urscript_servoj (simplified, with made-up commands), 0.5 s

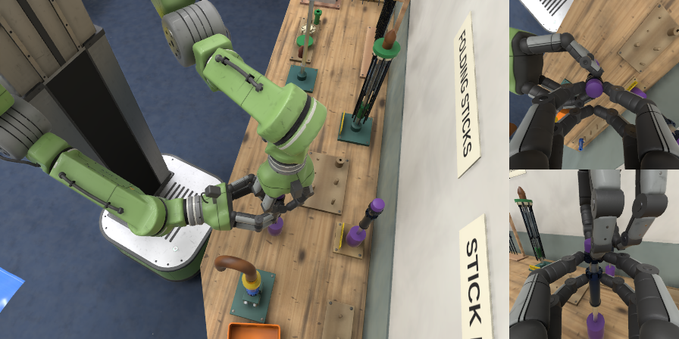R joints -1 -29 28 74 120 -45 -13, 513 -43 177, 80 60 -4, 61 -80 0, 23, tips 19 -20 146, 18 19 146, -18 16 145, -18 -16 145. L joints -29 19 36 54 54 -140 -47, 532 -51 214, 0 1 -100, 64 77 1, 17, tips 19 16 147, 18 -17 146, -18 -7 143, -18 7 143. Torso joints 780. Base. Camera 633 -322 832, -26 43 -87, 88 48 -2
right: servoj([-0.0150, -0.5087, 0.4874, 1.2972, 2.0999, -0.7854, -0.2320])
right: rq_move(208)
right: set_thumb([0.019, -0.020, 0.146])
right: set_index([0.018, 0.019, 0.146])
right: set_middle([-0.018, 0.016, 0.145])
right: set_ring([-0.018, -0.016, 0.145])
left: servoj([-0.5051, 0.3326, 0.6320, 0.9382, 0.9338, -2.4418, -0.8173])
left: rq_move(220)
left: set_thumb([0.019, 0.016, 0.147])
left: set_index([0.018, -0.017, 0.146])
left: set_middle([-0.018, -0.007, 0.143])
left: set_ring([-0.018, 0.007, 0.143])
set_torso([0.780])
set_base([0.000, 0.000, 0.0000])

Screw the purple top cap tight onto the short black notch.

right: servoj([-0.0146, -0.5068, 0.4870, 1.2952, 2.0994, -0.7876, -0.2309])
right: rq_move(239)
right: set_thumb([0.019, -0.013, 0.144])
right: set_index([0.019, 0.011, 0.144])
right: set_middle([-0.017, 0.014, 0.144])
right: set_ring([-0.017, -0.012, 0.144])
left: servoj([-0.5280, 0.3353, 0.5542, 1.0499, 0.9925, -2.5171, -1.6000])
left: rq_move(250)
left: set_thumb([0.018, 0.007, 0.143])
left: set_index([0.018, -0.004, 0.142])
left: set_middle([-0.018, -0.005, 0.142])
left: set_ring([-0.018, 0.004, 0.142])
